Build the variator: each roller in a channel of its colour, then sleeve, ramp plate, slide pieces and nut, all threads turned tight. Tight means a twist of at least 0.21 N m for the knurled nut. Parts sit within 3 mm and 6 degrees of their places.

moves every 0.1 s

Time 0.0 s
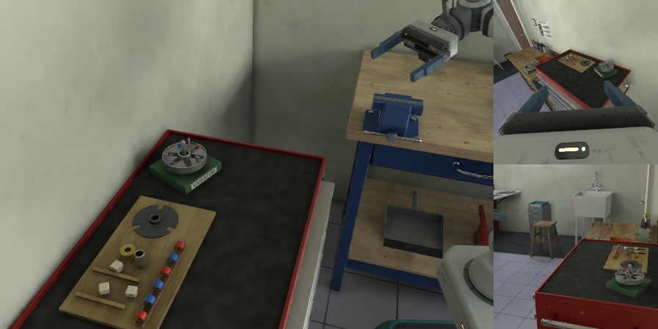C537 R579600466417535457454499589110e669590409

hold
B500500504
B501500515
B502500531
R499500499 B502500550
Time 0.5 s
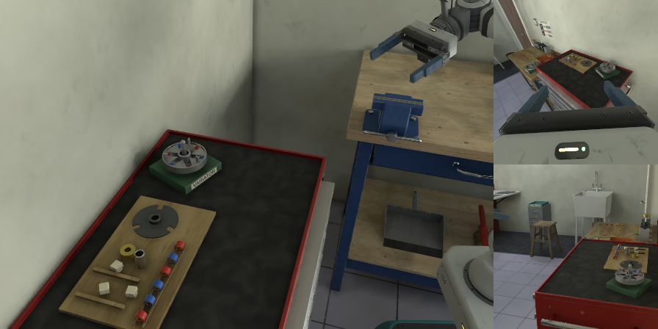C537 R577600464418535455452499588110e669590409

B502500567
R500500499 B503500583
B504500594
B504500601
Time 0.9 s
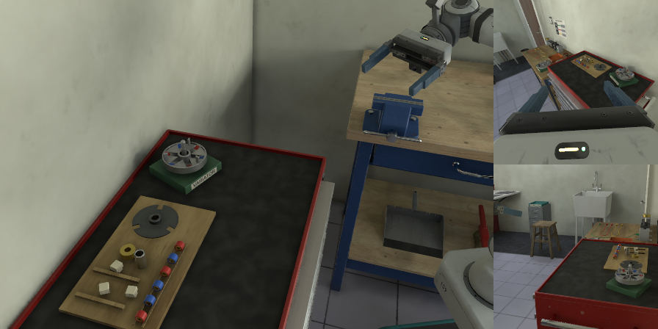C537 R571600447425535443439499579110e670590407

R500500500 B505499604
B504499603
B504499599
B503499589
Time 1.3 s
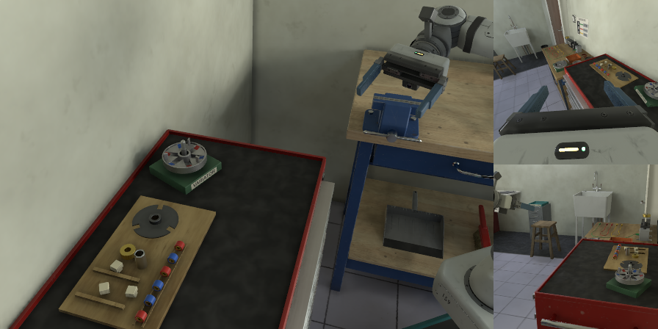C537 R566600425438535429424499565110e671590406

B503499576
R500500500 B501498559
B501499539
R500500501 B505499524
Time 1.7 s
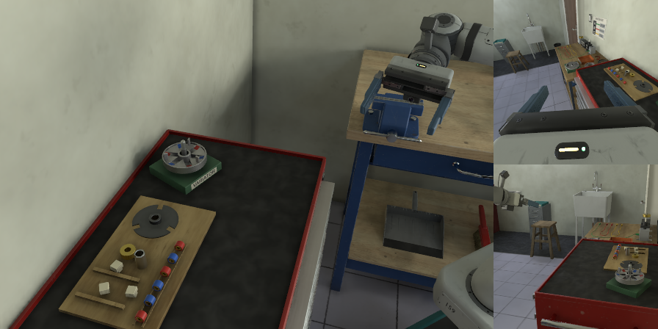C537 R566600411448535422417499555110e672590405

B516499514
R498501501 B529499511
B539499511
B545499511
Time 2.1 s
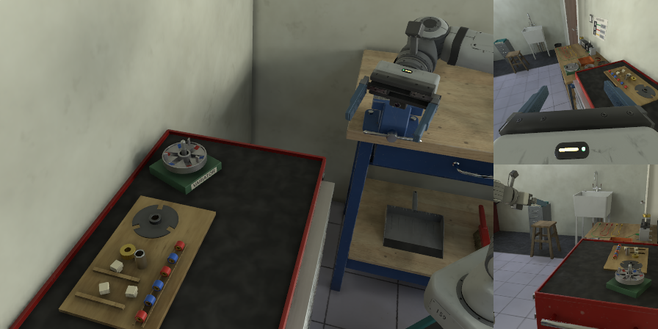C537 R556600406448535422416499555110e662590400

B547500512
B544500512
B537500512
B527500512
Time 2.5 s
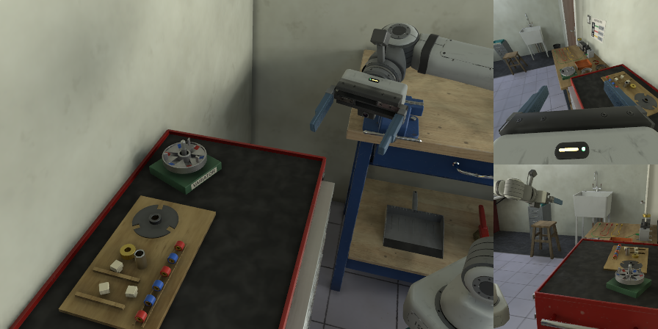C537 R541600399448535422416499555110e646590392

B514500512
B506501508
B504501495
B507501480
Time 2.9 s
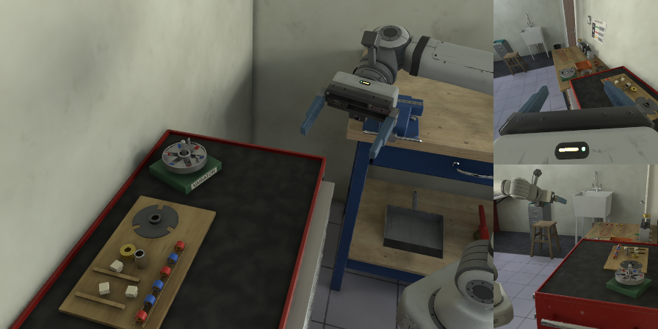C537 R536600396449535421416499554110e642590390

B510501461
R499500501 B513501444
B515500428
B518500417
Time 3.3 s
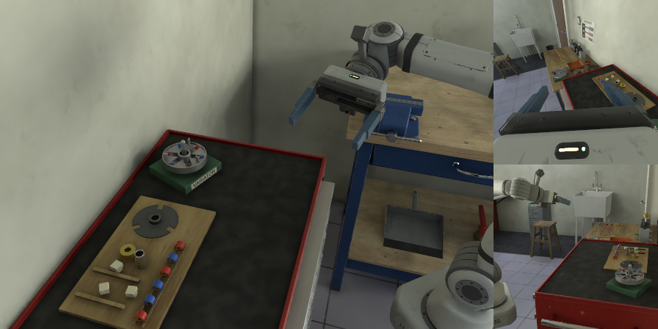C537 R530600404441535427422499562110e636590389

R500500501 B520500407
B522499397
B522499391
B522499387
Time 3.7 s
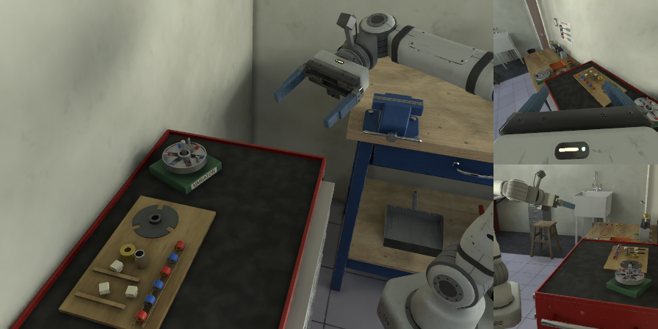C537 R524600421430535438433499574110e624590388

R501500500500501500500 B522498384
B522498386
B520498390
R501499499 B520496398
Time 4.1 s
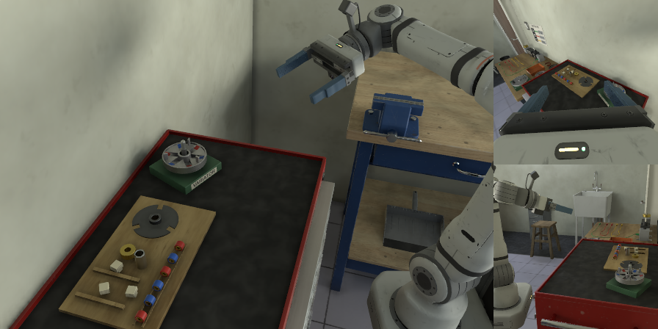C537 R524600444417535457453499588110e612590389

B516498410
R502498496 B513498421
R501499498 B513495437
B509497452
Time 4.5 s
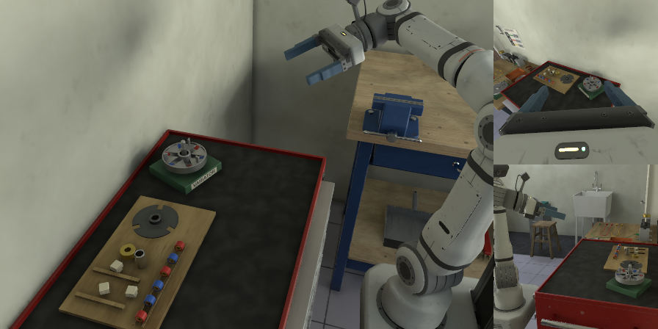C537 R527601466410535475473499596110e604590391

B505497466
R500499499500499500500
hold
R500499498
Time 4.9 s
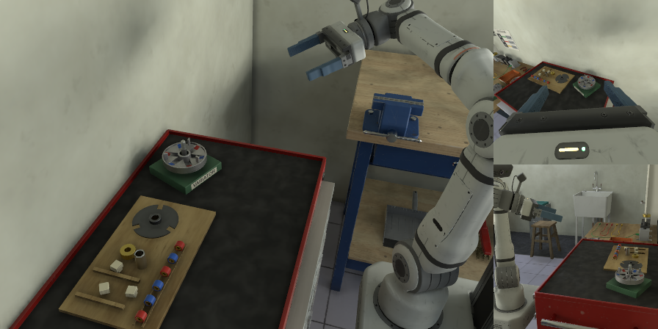C537 R529600470409535478477499597110e602590392

hold
hold
hold
hold
hold
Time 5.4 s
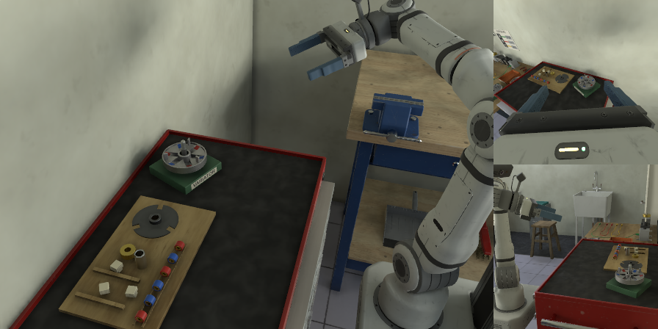C537 R529600470409535479477499597110e602590392

R499501500500500500460 B500500500
R497504498501499498460
R494510496503497496460
R488520493506495493460
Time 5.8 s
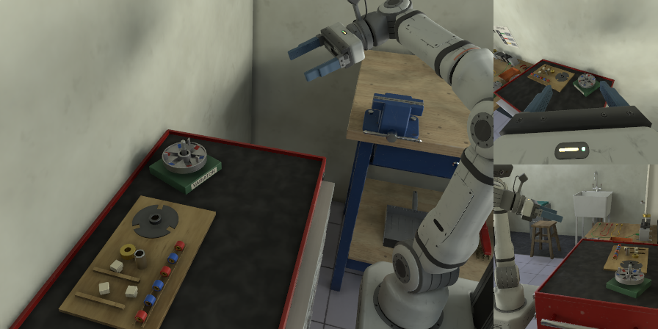C537 R528602469410538478475498597090e602590392

R482530490509492490460
R478539485513489487460
R476544482517486485460
R476546479520483484460
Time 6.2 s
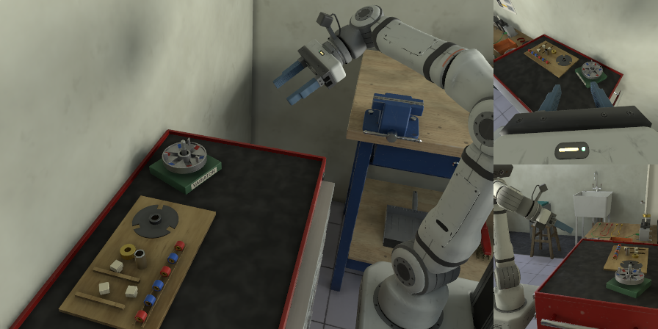C537 R520615464420554474463489592058e604590395

R477546478523481484500
R479545478525479486500
R480541478526476487500
R480536479527475489500
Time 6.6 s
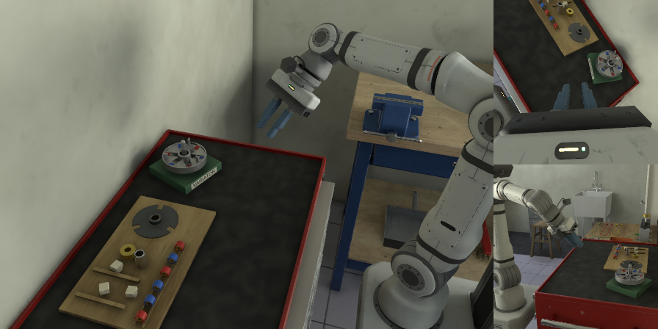C537 R510637454445581478430470565023e605590399

R479532479528474491500
R480526479527473493500
R479521479527472495500
R477517478526471497500
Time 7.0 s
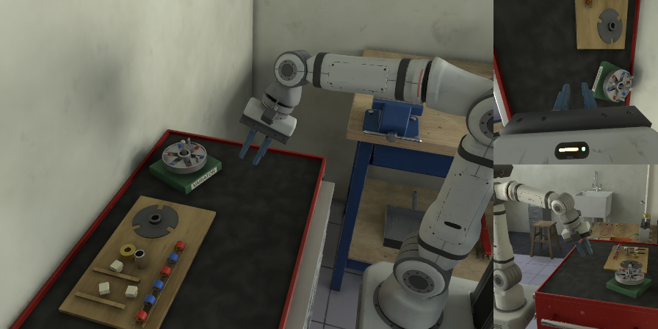C537 R500649445461592495409462519023e604590403

R476513475526471498500
R475510473525471499500
R474506469524470500500
R473503466524469502500
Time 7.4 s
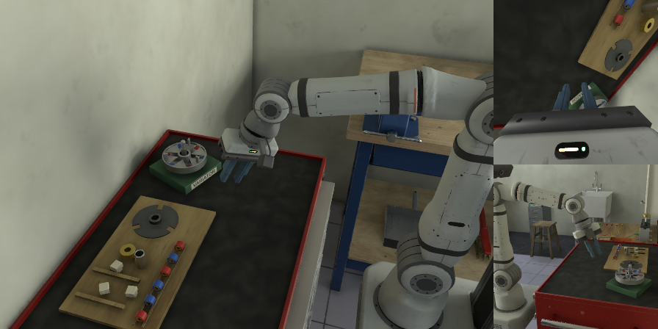C537 R490653434461591513412468465023e602589405

R472501462523468503500
R474499457522468504500
R475498454521469504500
R479497453519471505500
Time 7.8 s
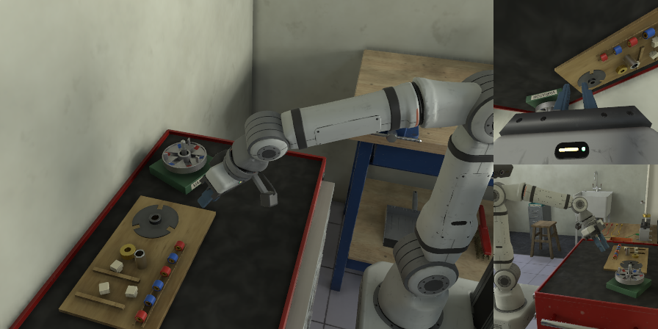C537 R478653416449583522440484421023e600589406

R482496456517474505500
R488496466512481504500
R493497476508487502500
R496499487504493501500
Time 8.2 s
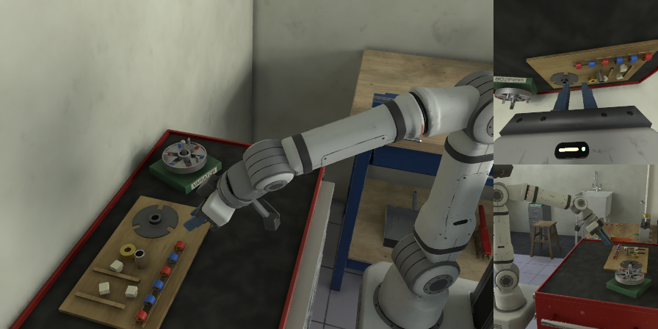C537 R473652401438576521467499406023e598589405

R498499494501497501500
R500500499500499501500
hold
hold
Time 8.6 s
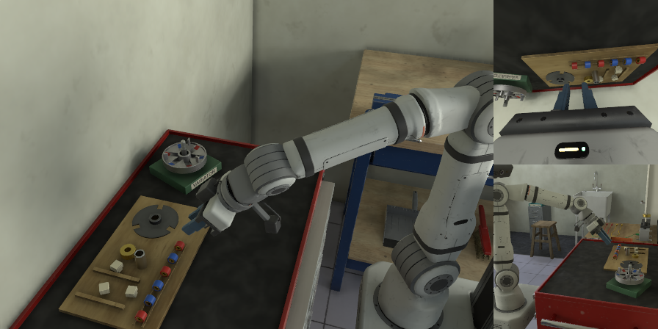C537 R472651400437575520470500405023e598589405

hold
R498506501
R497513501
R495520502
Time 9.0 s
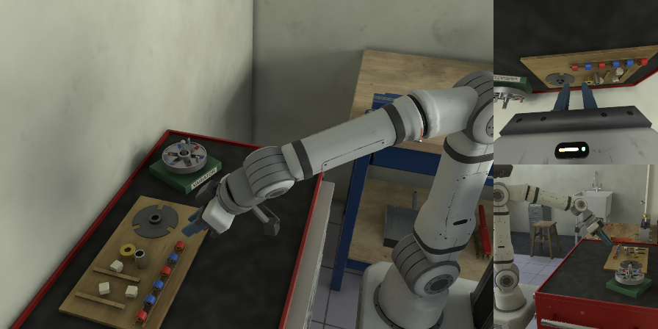C537 R471654400437575520470500405023e597589405

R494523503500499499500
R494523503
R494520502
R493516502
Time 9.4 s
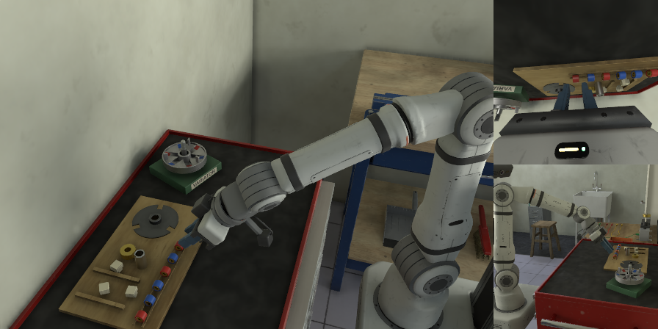C537 R469663401437575520470500404023e592590404

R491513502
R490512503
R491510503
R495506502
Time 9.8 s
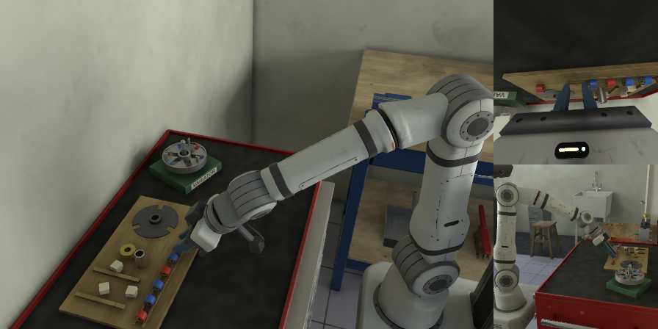C537 R465669402437575520470500404023e587590404

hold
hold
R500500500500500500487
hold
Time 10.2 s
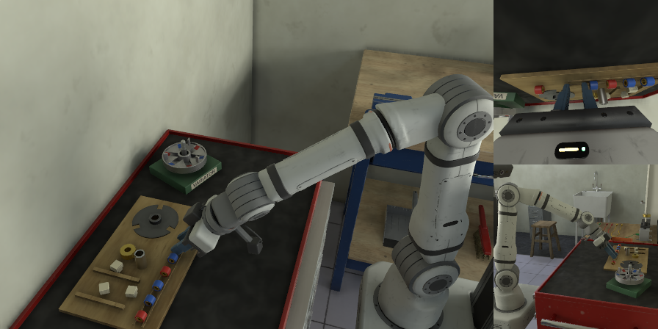C537 R465669403437575520470500404023e586590404

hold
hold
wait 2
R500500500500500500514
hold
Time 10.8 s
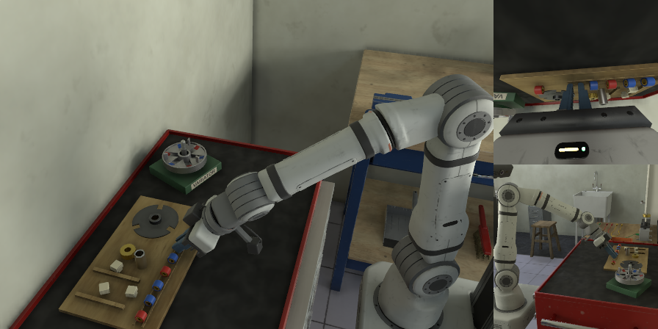C537 R465669403437575520470500404009e586590404

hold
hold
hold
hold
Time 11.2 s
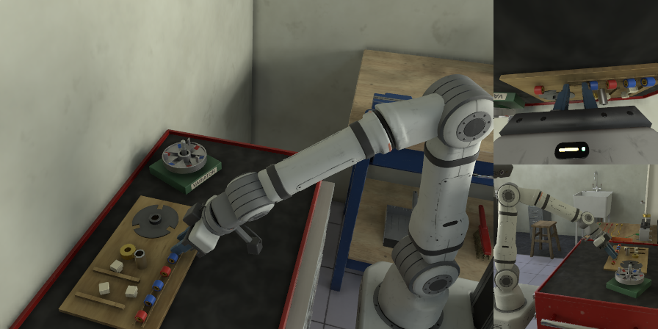C537 R465669403437575520470500404023e586590404

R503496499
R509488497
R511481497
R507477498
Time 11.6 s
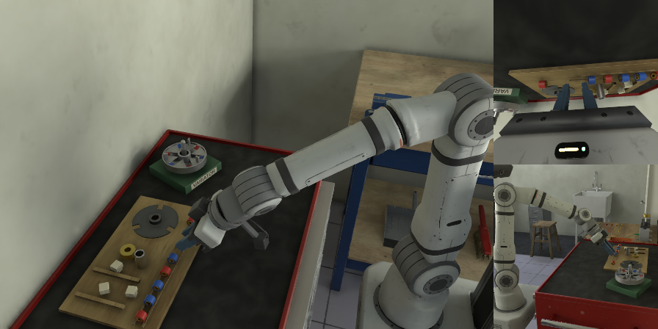C537 R468664402437575520470500404023e590590404

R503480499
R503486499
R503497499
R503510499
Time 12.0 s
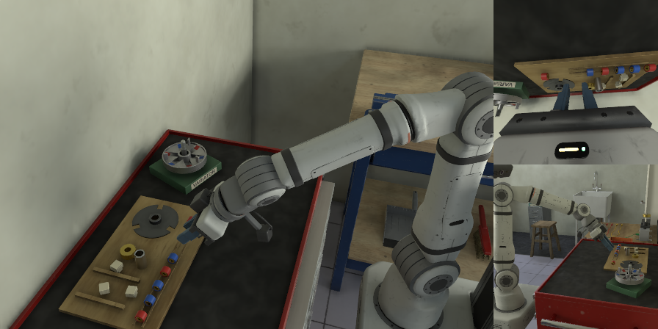C537 R469659401437575520470500404023e593590405

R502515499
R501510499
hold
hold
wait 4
